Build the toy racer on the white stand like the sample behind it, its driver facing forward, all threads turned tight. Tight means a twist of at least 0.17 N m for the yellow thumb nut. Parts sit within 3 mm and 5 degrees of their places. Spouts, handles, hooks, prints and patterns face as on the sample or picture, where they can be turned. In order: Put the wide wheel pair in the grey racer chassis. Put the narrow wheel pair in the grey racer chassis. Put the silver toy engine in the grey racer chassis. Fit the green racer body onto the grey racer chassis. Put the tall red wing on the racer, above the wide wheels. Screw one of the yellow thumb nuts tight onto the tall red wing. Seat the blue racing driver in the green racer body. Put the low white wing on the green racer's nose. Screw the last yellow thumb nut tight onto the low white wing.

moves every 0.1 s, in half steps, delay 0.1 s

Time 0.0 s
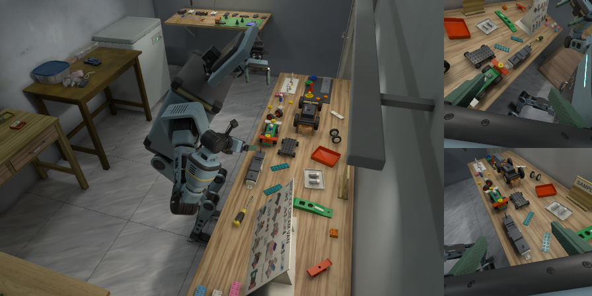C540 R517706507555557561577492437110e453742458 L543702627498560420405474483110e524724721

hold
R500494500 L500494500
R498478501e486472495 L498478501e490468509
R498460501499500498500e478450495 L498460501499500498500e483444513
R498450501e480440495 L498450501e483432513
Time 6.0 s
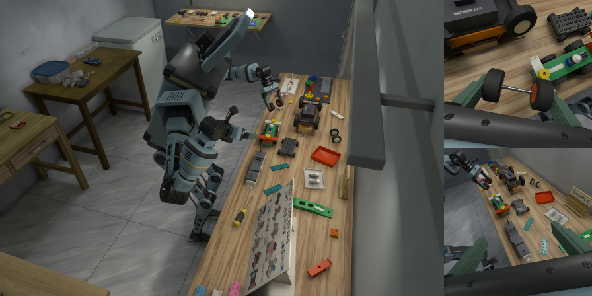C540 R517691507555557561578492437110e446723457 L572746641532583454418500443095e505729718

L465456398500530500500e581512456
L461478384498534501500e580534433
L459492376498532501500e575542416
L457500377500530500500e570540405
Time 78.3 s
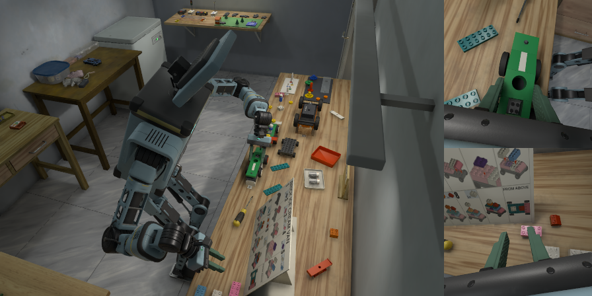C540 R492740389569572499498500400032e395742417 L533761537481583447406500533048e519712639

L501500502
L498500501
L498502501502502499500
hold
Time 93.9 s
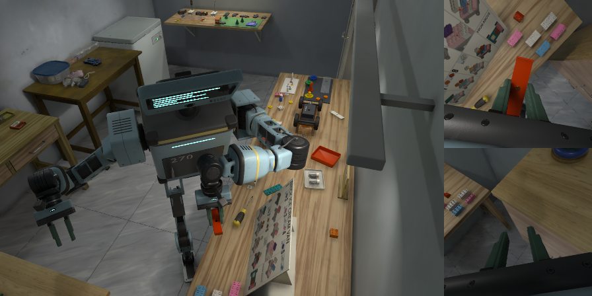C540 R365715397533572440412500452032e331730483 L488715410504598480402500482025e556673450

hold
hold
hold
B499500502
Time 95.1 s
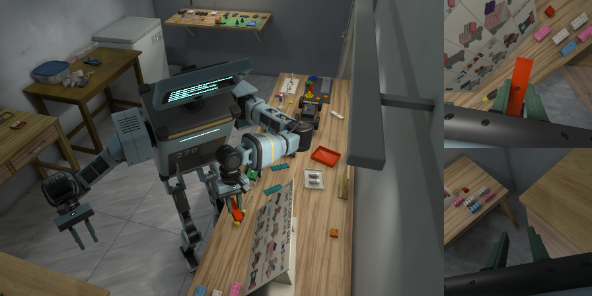C540 R391715394545573448424500435032e341730471 L509717432508598481407500462025e568674484

B469508570
B467508576
B466508579
B465509581
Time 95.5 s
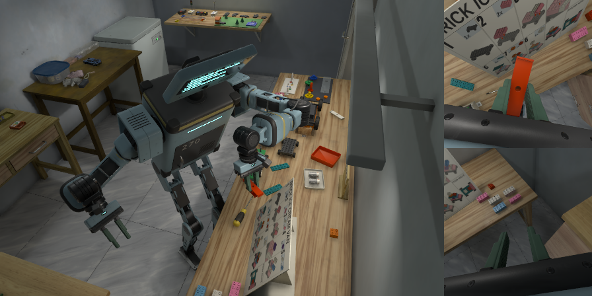C540 R424715399556573460443500418032e354730461 L528717464513598483420500440025e572674525

B464509581
B464509581
B465509581
B466508579
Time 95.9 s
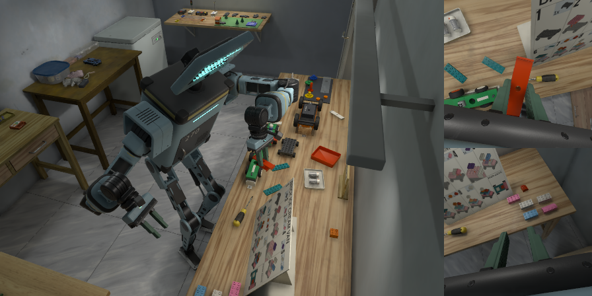C540 R450715409563573473462500408032e371730454 L538717495516598486434500424025e567674569

B467508575
B469508571
B472508566
B475507559
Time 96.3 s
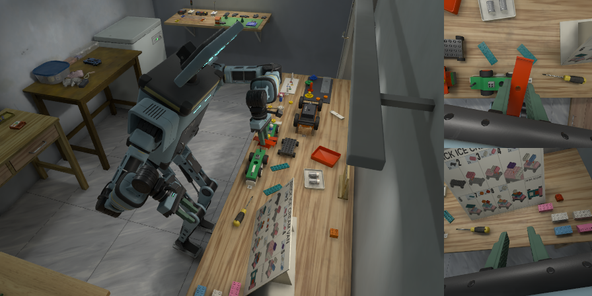C540 R474715424568573488482500402032e386730451 L541717528518598490452500412025e553674605

B477506552
B481505544
B485504536
B488504527
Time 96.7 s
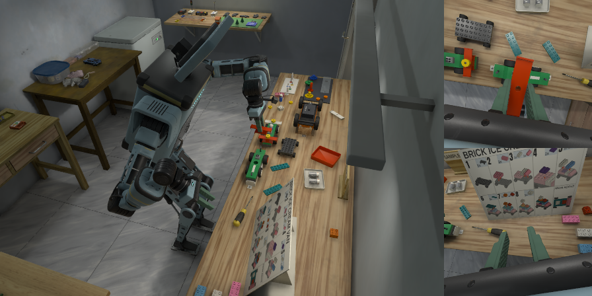C540 R487715437569572497496500400032e397730451 L539717548520598493465500406025e541674627

B492503518
B496501509
hold
hold
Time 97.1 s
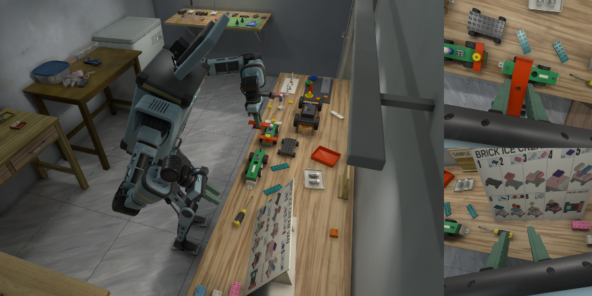C540 R490715440569572499500500400032e399730451 L538717553520598493468500405025e537674632

hold
hold
L500522500
L500546500
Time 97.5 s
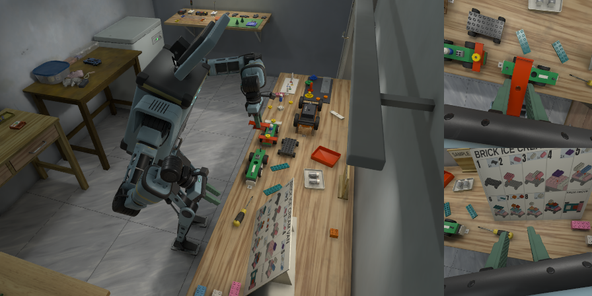C540 R490715440569572499499500400032e399730451 L538720553520598494468500405025e537675632

L501574498
L501592498
L501596496
L500586494500502500500
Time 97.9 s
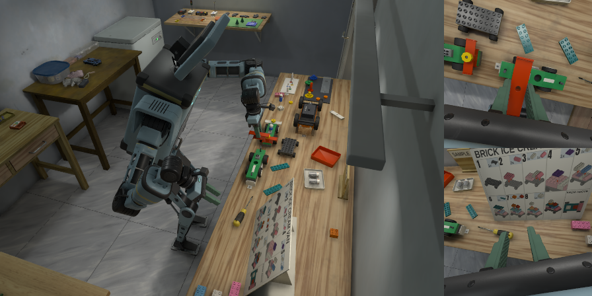C540 R490715440569572500500500400032e399730451 L538736552520598494468500405025e537685632

L500566494
L501544496
L501520498498502499500
L500506500
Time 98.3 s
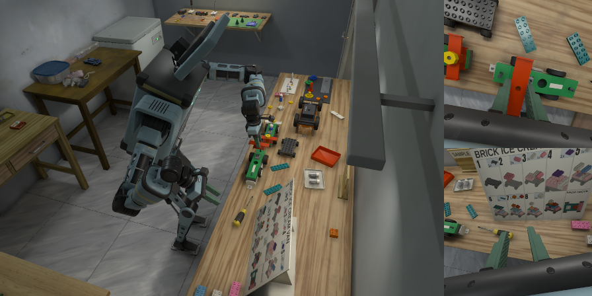C540 R490715440569572500500500400032e399730451 L538747551520598493467500406025e537690631

L500500500500500500500
hold
hold
L508504521
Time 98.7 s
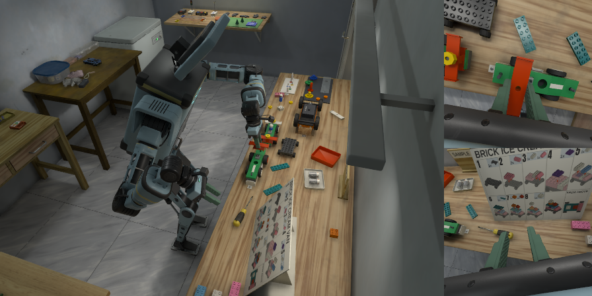C540 R490715440569572500500500400032e399730451 L538747551520598493467500406025e537691631

L515510540
L518512545
L516510537
L508506521
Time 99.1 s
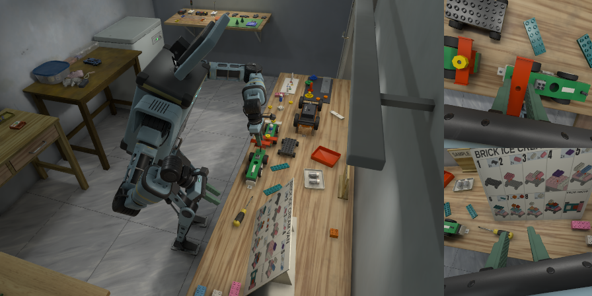C540 R490715440569572500500500400032e399730451 L542749559520598493467500406025e537692640

hold
hold
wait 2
L502502499
L502504499
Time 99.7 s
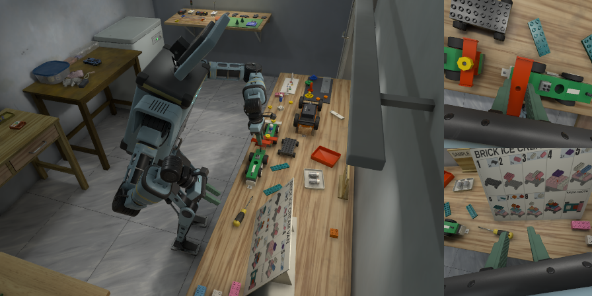C540 R490715440569572500500500400032e399730451 L542750560520598493467500406025e537692640

L500508500
L500510500
L500512500
L500512500
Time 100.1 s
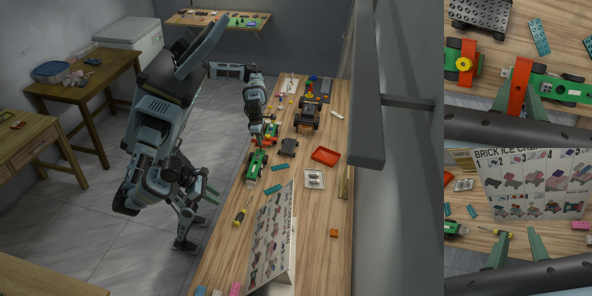C540 R490715440569572500500500400032e399730451 L542751560520598493467500406025e537693640

L500512500
L500510500
L500510500
L500512500
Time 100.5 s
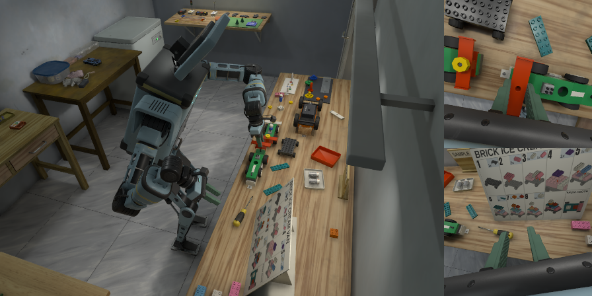C540 R490715440569572500500500400032e399730451 L542754560520598493467500406025e537694640

L500512500e500498500
L500512500
L500510500
L500512500
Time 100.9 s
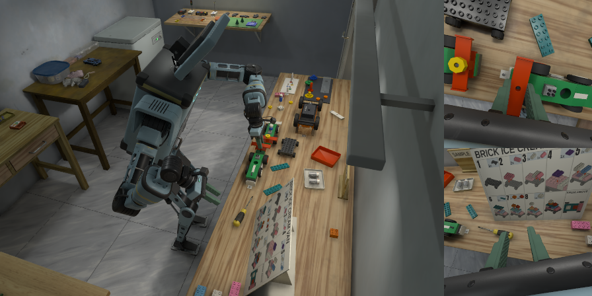C540 R490715440569572500500500400032e399730451 L542756560520598493467500406025e537695640

L500510500
L500512500
L500512500
L500512500
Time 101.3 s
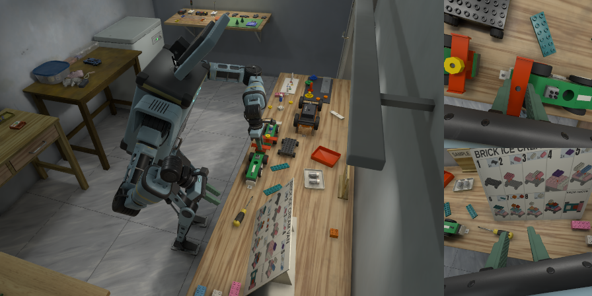C540 R490715440569572500500500400032e399730451 L542759560519598493467500406025e537696640

L500510500
L500510500
L500512500
L500500500
